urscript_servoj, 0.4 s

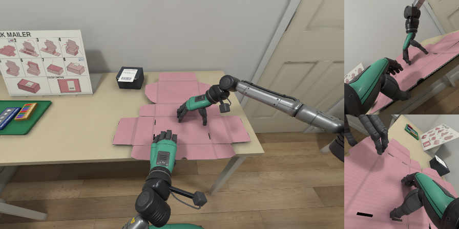R joints 70 40 -77 78 102 -57 -52, 538 -104 800, -6 3 -100, 21 98 1, 92, tips 16 -7 124, 21 100 126, 4 99 125, -12 99 122, -28 100 105. L joints -8 16 -48 125 -54 -51 55, 395 -10 823, 57 -9 -82, -81 12 -58, 66, tips 15 -6 124, 21 -86 126, 4 -87 125, -12 -87 122, -28 -89 109. Torso joints 239. Base. Head -2 41. Camera 140 -3 1289, 67 -2 -74, -3 -100 0
servoj([1.2234, 0.6935, -1.3352, 1.3545, 1.7813, -0.9910, -0.8990]) # right
rq_move(11) # right
set_thumb([0.016, -0.007, 0.124]) # right
set_index([0.021, 0.100, 0.126]) # right
set_middle([0.004, 0.099, 0.125]) # right
set_ring([-0.012, 0.099, 0.122]) # right
set_little([-0.028, 0.100, 0.105]) # right
servoj([-0.1423, 0.2824, -0.8291, 2.1902, -0.9489, -0.8858, 0.9655]) # left
rq_move(80) # left
set_thumb([0.015, -0.006, 0.124]) # left
set_index([0.021, -0.086, 0.126]) # left
set_middle([0.004, -0.087, 0.125]) # left
set_ring([-0.012, -0.087, 0.122]) # left
set_little([-0.028, -0.089, 0.109]) # left
set_torso([0.239])
set_base([0.000, 0.000, 0.0000])
set_head([-0.0323, 0.7089])

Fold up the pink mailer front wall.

servoj([1.2003, 0.6760, -1.3369, 1.3157, 1.7849, -0.9781, -0.9353]) # right
rq_move(17) # right
set_thumb([0.015, -0.005, 0.125]) # right
set_ring([-0.012, 0.100, 0.122]) # right
set_little([-0.028, 0.099, 0.104]) # right
servoj([0.0274, 0.2110, -0.8766, 2.1647, -0.9022, -1.0849, 0.9369]) # left
rq_move(106) # left
set_thumb([0.016, -0.008, 0.124]) # left
set_index([0.021, -0.087, 0.126]) # left
set_head([-0.0343, 0.7091])
